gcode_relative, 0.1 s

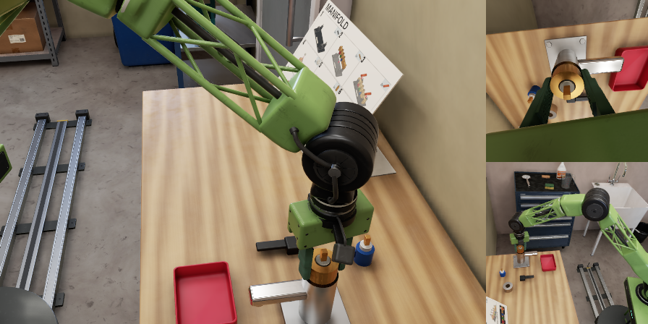R 959 -139 1003, 0 0 -100, -89 -45 0, 48. Camera 908 -646 1616, -11 77 -63, 99 15 0

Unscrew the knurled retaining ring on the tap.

G91 G1 X-0.1 Y0.4 Z0.1 A0.0 B0.0 C8.7 S38.8
